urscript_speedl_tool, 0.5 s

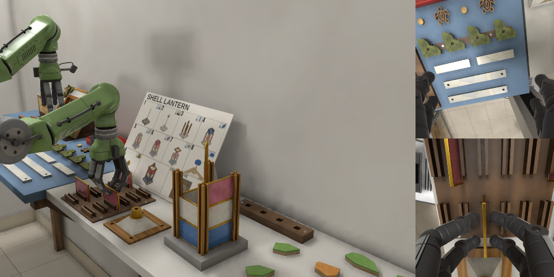R -271 498 1101, 0 100 0, 74 0 67, 12, tips 18 -14 147, 18 14 147, -18 14 147, -18 -14 147. L -520 338 1402, 0 100 0, 47 0 -88, 126, tips 18 74 147, 18 -74 147, -18 -74 147, -18 74 147. Base. Camera 561, 0 30 95, 100 -1 0

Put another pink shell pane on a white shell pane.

speedl(in_tool([-0.003, 0.001, 0.002, 0.00, 0.00, 0.00]), a=5) # right
rq_move(230) # right
set_thumb([0.000, 0.000, 0.000]) # right
set_index([0.000, 0.000, 0.000]) # right
set_middle([0.000, 0.000, 0.000]) # right
set_ring([0.000, 0.000, 0.000]) # right
speedl(in_tool([0.000, 0.000, 0.000, 0.00, 0.00, 0.00]), a=5) # left
rq_move(0) # left
set_thumb([0.000, 0.000, 0.000]) # left
set_index([0.000, 0.000, 0.000]) # left
set_middle([0.000, 0.000, 0.000]) # left
set_ring([0.000, 0.000, 0.000]) # left
set_base([0.000, 0.000, 0.000])
